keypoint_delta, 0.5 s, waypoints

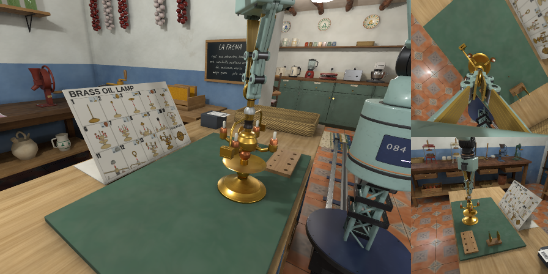R 115 57 491, 0 100 0, -22 0 97, 7. Camera 355, 1 35 94, 100 -3 0

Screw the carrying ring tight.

R500500500483500511517500491
